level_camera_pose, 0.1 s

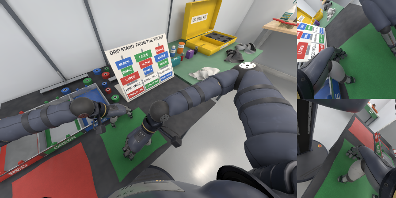R -36 489 119, 0 100 0, -80 0 -60, 78, tips 15 0 125, 21 93 125, 4 93 126, -13 93 122, -27 94 108. L -136 488 258, 1 100 0, -81 0 -59, 78, tips 15 0 125, 21 -93 125, 4 -93 126, -13 -94 122, -28 -94 107. Base. Head -8 50. Camera 505, 0 77 64, 100 0 0
R491622280500600500420500440078t500500500i500500500m500500500r500500500l500500500 L466622314501600500419500441078t500500500i500500500m500500500r500500500l500500500 B500500500 E500500

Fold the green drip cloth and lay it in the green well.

R491623280l500502500 L466623314501600500419500441078
